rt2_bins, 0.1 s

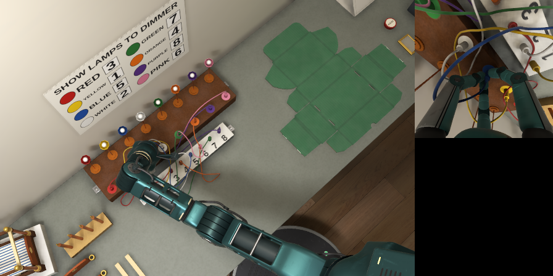R 688 -149 855, 22 -14 -97, 10 99 -12, 4, tips 0 -5 151, 16 9 151, -6 3 151. Base. Camera 352 89 2211, 13 -27 -96, -91 -41 0

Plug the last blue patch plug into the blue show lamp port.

0 128 128 125 128 128 128 191 128 128 128 128 128 128 128 128 128 128 128 128
